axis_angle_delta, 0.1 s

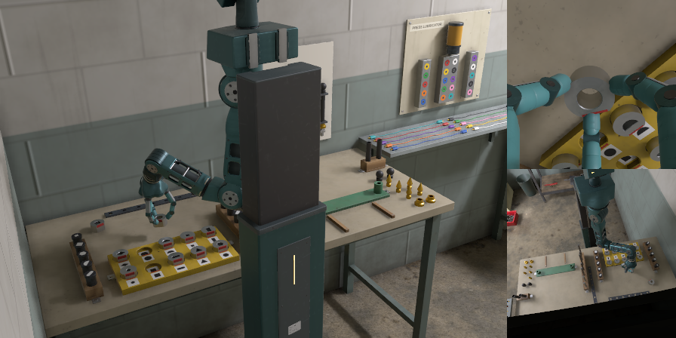R 350 189 77, -4 -7 -100, -99 -14 5, 40, tips 0 -32 152, 24 14 151, -22 13 152. Base. Camera -1204 762 990, 77 -48 -42, -54 -84 -3

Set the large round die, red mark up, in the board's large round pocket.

position: -3.9 5.1 0.3; rotation: 0.19 -0.03 0.98 13.2; gripper: 2.5; thumb: 0.0 2.6 -1.1; index: -2.9 -1.7 -1.7; middle: 2.9 -1.7 -1.8
